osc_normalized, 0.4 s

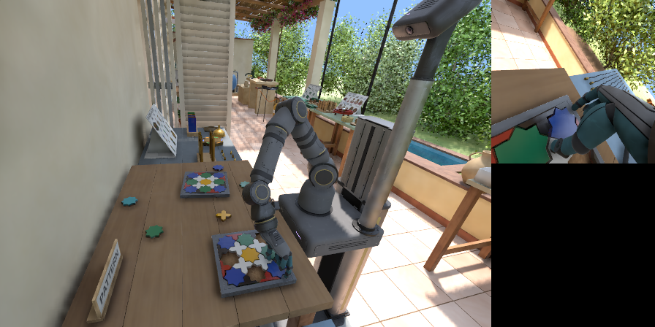R 322 254 34, 0 0 -100, -38 93 0, 39, tips 13 5 104, 13 74 106, 6 37 57. Base. Camera 555 651 561, -25 -87 -43, -97 25 7

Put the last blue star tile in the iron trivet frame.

[0.002, -0.034, 0.094, -0.001, 0.000, -0.014, 0.02, 0.000, 0.000, 0.000, 0.000, 0.000, 0.000, 0.000, -0.009, 0.028, 0.000, 0.000, 0.000]
